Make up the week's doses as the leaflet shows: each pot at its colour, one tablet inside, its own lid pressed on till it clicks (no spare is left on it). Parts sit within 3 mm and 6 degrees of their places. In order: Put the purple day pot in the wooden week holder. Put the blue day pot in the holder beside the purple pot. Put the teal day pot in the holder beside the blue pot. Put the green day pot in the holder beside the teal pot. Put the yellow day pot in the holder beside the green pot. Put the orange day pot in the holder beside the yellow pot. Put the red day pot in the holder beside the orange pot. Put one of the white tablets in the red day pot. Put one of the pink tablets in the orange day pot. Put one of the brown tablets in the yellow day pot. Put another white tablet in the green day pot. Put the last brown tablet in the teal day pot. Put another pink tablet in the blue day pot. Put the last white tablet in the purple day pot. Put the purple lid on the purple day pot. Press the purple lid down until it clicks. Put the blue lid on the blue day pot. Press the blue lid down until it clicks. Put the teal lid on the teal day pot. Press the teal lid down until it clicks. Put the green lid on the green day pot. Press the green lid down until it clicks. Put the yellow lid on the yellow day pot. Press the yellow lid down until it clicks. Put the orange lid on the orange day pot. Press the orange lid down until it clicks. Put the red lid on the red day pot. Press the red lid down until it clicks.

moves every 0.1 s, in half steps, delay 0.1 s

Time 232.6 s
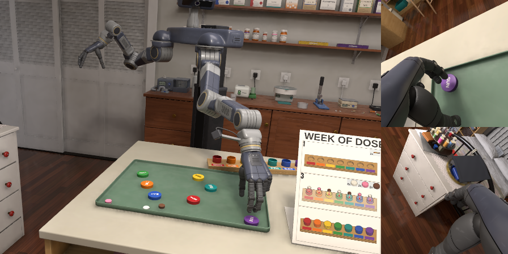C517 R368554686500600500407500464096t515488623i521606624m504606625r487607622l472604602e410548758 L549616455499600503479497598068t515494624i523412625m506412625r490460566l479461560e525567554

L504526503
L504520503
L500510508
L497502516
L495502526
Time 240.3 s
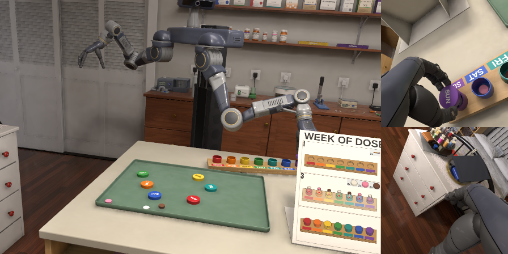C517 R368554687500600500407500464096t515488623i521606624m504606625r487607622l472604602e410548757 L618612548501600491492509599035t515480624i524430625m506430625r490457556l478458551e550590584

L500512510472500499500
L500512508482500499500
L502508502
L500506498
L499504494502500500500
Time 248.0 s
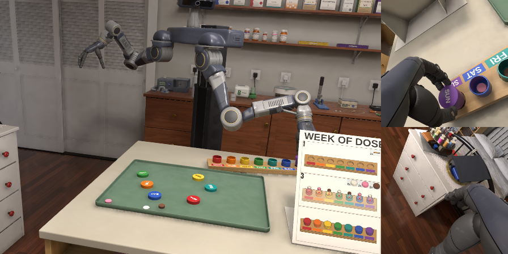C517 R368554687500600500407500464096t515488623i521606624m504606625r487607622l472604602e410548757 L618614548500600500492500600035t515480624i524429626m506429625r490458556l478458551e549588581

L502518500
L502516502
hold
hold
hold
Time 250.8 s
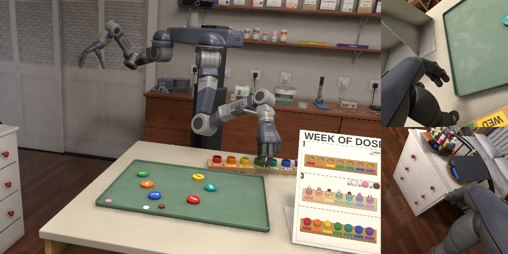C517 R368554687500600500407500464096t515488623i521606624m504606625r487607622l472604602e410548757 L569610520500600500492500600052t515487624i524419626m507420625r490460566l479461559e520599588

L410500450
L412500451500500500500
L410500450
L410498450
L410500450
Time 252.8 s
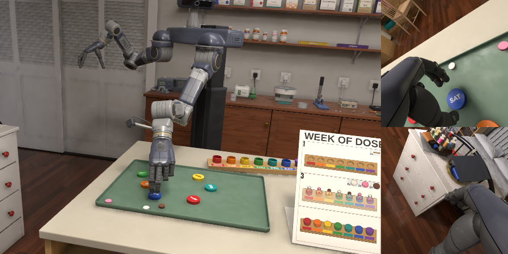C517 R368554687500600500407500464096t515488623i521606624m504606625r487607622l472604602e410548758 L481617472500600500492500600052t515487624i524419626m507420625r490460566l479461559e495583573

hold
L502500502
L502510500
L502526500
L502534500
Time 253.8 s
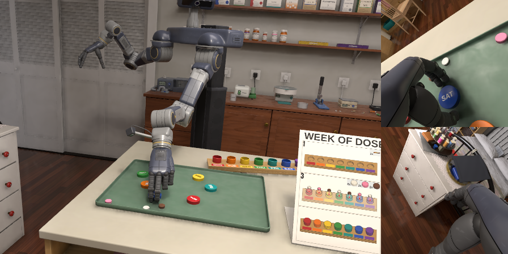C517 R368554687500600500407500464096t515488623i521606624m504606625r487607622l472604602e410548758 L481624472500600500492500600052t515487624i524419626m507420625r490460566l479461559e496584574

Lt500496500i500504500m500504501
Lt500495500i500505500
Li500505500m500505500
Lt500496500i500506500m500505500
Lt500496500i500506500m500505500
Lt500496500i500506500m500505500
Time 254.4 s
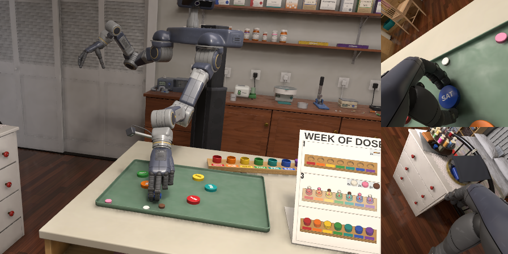C517 R368554687500600500407500464096t515488623i521606624m504606625r487607622l472604602e410548758 L481624472500600500492500600040t515482624i524427626m506427625r490460566l479461559e496584574

Lt500495500i500506500m500505500
Lt501500500i500504500m500501500
Lt501494499i499503499m500502499r500500499
Lt501488498i499505498m500504498r500500497l500500498
L502498502502500500500t501483497i499507498m500506498
L504472503t501484497r500500497l501500497
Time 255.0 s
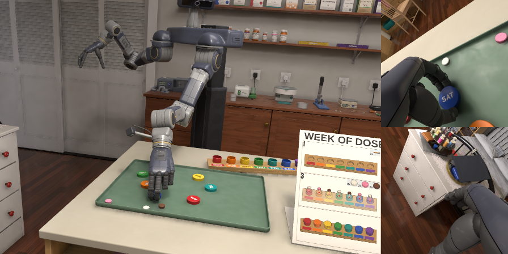C517 R368554687500600500407500464096t515488623i521606624m504606625r487607622l472604602e410548758 L481624472500600500492500600035t515481624i524430625m507430625r490460564l479461558e496584574

L509444504i499508498m499507498r500500497
L533436519r500500497l501499498
L562444538r500500497l500500498
L582466552
L591488556r500499497l500500498
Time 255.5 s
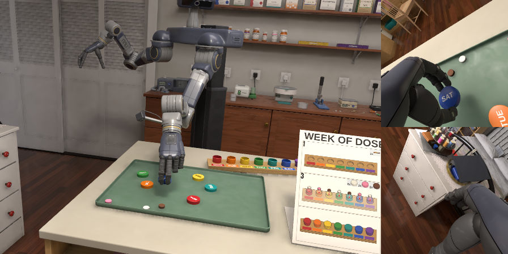C517 R368554687500600500407500464096t515488623i521606624m504606625r487607622l472604602e410548758 L492611479500600500492500600035t515480624i524431625m506430625r490460560l479461554e498588577

L595500557
L597500557l500499498
L597500559
L595500559r499499499
L593500556
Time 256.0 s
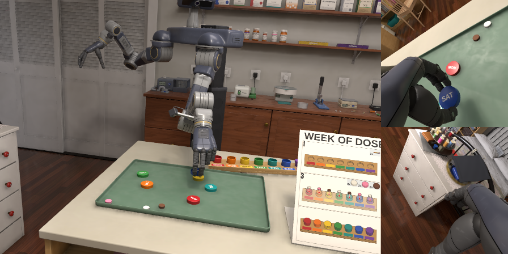C517 R368554687500600500407500464096t515488623i521606624m504606625r487607622l472604602e410548758 L518611495500600500492500600035t515480624i524431625m506430625r490459557l479459552e507597587

L593500556r500499499l500499499
L593500556
L595500557
L595500557t501485497r500499499
L593500558
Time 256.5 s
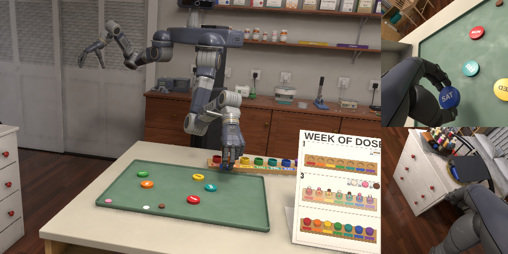C517 R368554687500600500407500464096t515488623i521606624m504606625r487607622l472604602e410548758 L543611510500600500492500600035t515480624i524431625m506430625r490458556l478459551e514600593

L593500558
L595500557
L595500557e517496485
L593500556
L593500556
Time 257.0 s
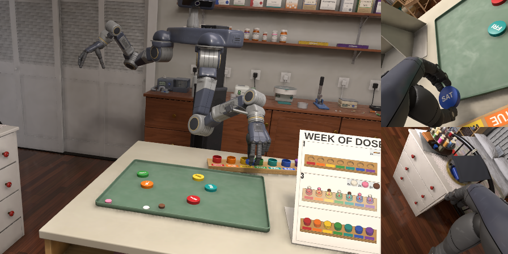C517 R368554687500600500407500464096t515488623i521606624m504606625r487607622l472604602e410548758 L569611526500600500492500600035t515480624i524431625m506430625r490457556l478458551e519600592

L593500556
L593498556
L593500558
L591500556
L584500553
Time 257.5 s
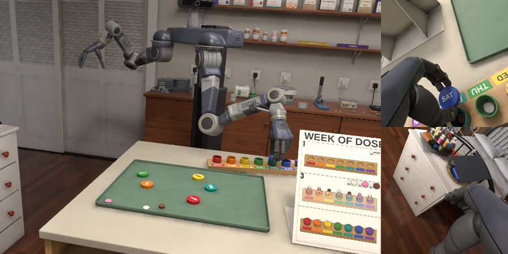C517 R368554687500600500407500464096t515488623i521606624m504606625r487607622l472604602e410548757 L594611541500600500492500600035t515480624i524431625m506430625r490457556l478458551e532596585

L565498541
L545500529
L524500515
hold
L502498500
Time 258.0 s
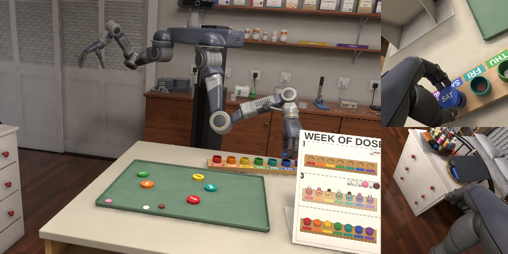C517 R368554687500600500407500464096t515488623i521606624m504606625r487607622l472604602e410548757 L604611548500600500492500600035t515480624i524431625m506430625r490457556l478458551e539593583

hold
L500500500498500500500
L500506502488500500500
L499510506476500497500
L500512508470500496500
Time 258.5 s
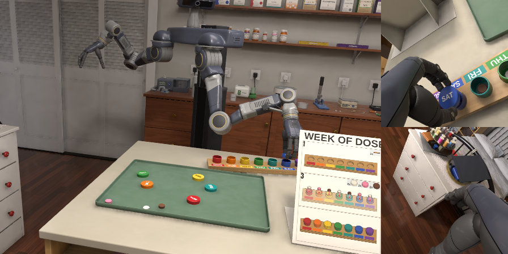C517 R368554687500600500407500464096t515488623i521606624m504606625r487607622l472604602e410548757 L604612548501600491492509599035t515480624i524431625m506430625r490457556l478458551e537595585

L500512510472500499500
L501512506482498499500
L502510502
L500506498
L501502494502502500500
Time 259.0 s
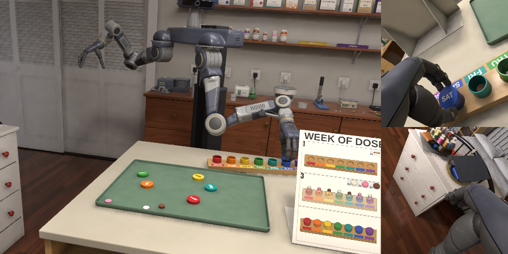C517 R368554687500600500407500464096t515488623i521606624m504606625r487607622l472604602e410548757 L604615548502597478491522597035t515480624i524431625m506430625r490457556l478458551e534597588

L501502492512502502500
L503504493522500502500
L503506494528498503500
L501504496528500503500
L500502498518500501500
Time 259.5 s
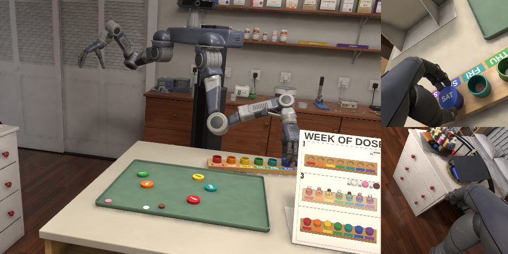C517 R368554687500600500407500464096t515488623i521606624m504606625r487607622l472604602e410548757 L604616547500600497492503600035t515480624i524431625m506430625r490457556l478458551e537595585

L502500500
L502500502502500500500
hold
hold
Lt500489498i499506499m501505499
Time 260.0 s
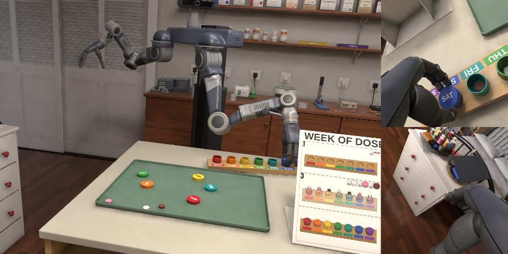C517 R368554687500600500407500464096t515488623i521606624m504606625r487607622l472604602e410548757 L604616547500600500491500600035t515480624i524431625m506430625r490457556l478458551e538595584

Lt500496500i500502500m500502500
Lt500501500i500499500m500499500
Lt500502500i500498500m499498500
Lt501503500i500497500m500497500
Lt501504500i500496500m500496500
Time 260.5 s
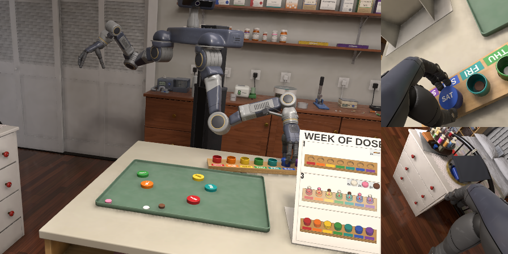C517 R368554687500600500407500464096t515488623i521606624m504606625r487607622l472604602e410548757 L604616547500600500491500600040t514483624i524428625m506428626r490457556l478458551e538595584

Li500493500m500493500r500500503l500501501
Lm500494500r500501504l501502505
Lr500502507l500501504
Li499499500r500501504l500501503
Lr499499503l500500502
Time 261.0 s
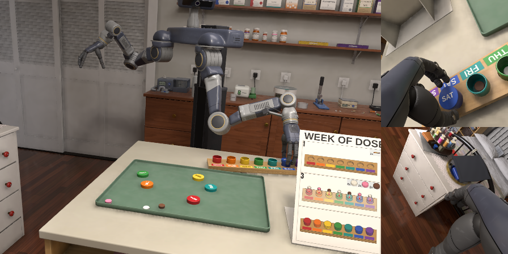C517 R368554687500600500407500464096t515488623i521606624m504606625r487607622l472604602e410548757 L604616547500600500491500600050t515486624i524421625m506421626r490459562l478460555e538595584

L500494500r500500502
L502488502t500499500r500500502l501500502
L500484508
L500484520r500501502l500500502
L497492538
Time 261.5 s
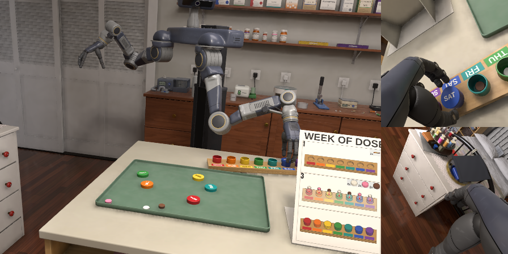C517 R368554687500600500407500464096t515488623i521606624m504606625r487607622l472604602e410548757 L604613549500600500491500600050t515486624i523421625m506421626r490459565l479461558e538594584

L497502548
L498512534
L501522515
L501528504m501500500
L501538504
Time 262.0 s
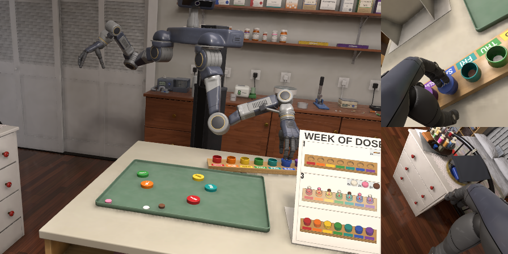C517 R367554687500600500407500464096t515488623i521606624m504606625r487607622l472604602e410548757 L604614555501600498492502600050t515486624i524421625m506421625r490460566l478460559e537596587

L501544504i500499500
L501544504
L501532504i500499501
L502516502
L502502500m500500502
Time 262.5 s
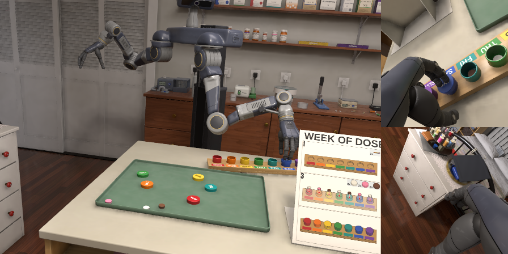C517 R368554687500600500407500464096t515488623i521606624m504606625r487607622l472604602e410548757 L604615556501600496492504600050t515486624i524421625m506420624r490460566l478460559e537597588

L501490494
L504490468
L507496442
L506506456
L503514484m500500499
